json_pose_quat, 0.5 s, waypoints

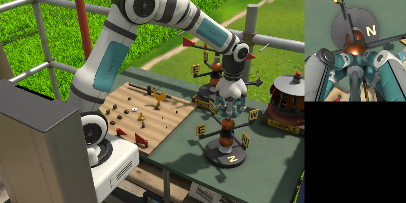R 538 -244 200, 0 0 -100, -97 24 0, 20, tips 0 -18 146, 17 -5 147, 10 15 147, -11 15 146, -18 -6 146. Base. Camera -421 -590 901, 68 49 -54, 56 -83 -5
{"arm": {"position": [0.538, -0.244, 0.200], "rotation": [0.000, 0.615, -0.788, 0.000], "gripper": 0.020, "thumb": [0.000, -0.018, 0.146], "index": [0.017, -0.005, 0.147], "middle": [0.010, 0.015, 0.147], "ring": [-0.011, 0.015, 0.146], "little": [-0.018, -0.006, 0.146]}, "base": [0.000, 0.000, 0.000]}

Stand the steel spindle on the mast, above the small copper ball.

{"arm": {"position": [0.538, -0.243, 0.199], "rotation": [0.001, 0.725, -0.689, -0.001], "gripper": 0.025, "thumb": [0.000, -0.021, 0.147], "index": [0.020, -0.007, 0.147], "middle": [0.013, 0.018, 0.147], "ring": [-0.013, 0.018, 0.146], "little": [-0.021, -0.007, 0.147]}, "base": [0.000, 0.001, 0.000]}
